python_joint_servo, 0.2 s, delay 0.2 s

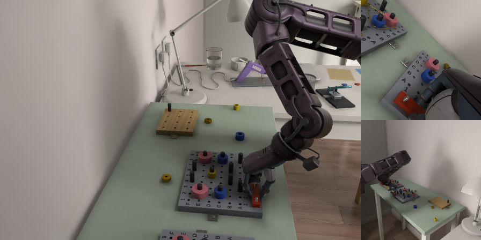R joints 108 2 -126 131 50 -76 138, 370 44 30, 0 0 -100, 100 4 0, 6, tips 13 27 104, 13 52 105, 5 38 53, -8 35 47, -18 35 43. Torso joints 582. Base. Camera 403 672 538, 18 -87 -47, -98 -19 -3
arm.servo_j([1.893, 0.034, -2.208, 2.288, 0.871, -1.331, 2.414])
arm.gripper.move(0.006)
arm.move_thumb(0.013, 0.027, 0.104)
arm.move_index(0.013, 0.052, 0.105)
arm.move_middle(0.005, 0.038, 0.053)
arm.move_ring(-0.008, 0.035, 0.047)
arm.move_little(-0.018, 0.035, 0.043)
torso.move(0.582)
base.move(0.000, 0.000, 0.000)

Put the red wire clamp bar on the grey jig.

arm.servo_j([1.890, 0.031, -2.208, 2.286, 0.870, -1.333, 2.415])
arm.gripper.move(0.012)
arm.move_thumb(0.012, 0.022, 0.104)
arm.move_index(0.013, 0.056, 0.105)
arm.move_middle(0.005, 0.038, 0.052)
arm.move_ring(-0.008, 0.035, 0.048)
